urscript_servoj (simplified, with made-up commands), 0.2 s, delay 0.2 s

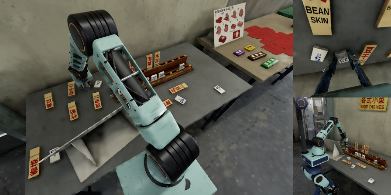R joints -11 51 8 88 -35 13 -145, 701 187 827, 49 10 -86, -20 98 0, 41. Torso joints 331. Base. Camera -15 99 1459, 53 -29 -80, -48 -88 0
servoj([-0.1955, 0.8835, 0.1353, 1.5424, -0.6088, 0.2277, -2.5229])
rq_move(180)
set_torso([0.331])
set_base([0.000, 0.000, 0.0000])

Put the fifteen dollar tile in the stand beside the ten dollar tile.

servoj([-0.1495, 0.8076, 0.1893, 1.5709, -0.5921, 0.3108, -2.5413])
rq_move(200)
set_base([0.000, 0.000, -0.0001])
